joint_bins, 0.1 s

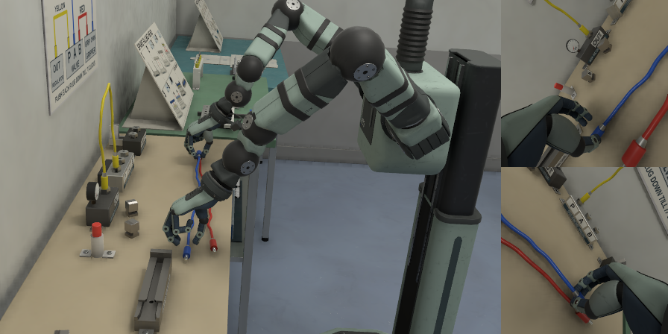R joints 124 18 45 108 50 16 -10, 543 -132 33, 0 -11 -99, 100 3 0, 8, tips 12 28 104, 20 47 105, 6 50 106, -8 36 47. L joints 141 33 8 111 21 11 -30, 533 327 33, 0 11 -99, -100 -3 0, 24, tips 13 -22 104, 20 -58 105, 5 -59 105, -8 -34 55. Torso joints 673. Base. Camera 452 1344 621, -3 -92 -39, -100 1 7

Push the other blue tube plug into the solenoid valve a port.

128 128 128 128 128 128 128 0 128 128 128 128 128 128 128 128 128 128 128 128 124 128 128 127 126 130 128 82 128 128 128 128 128 128 128 128 128 128 128 128 128 128 128 128
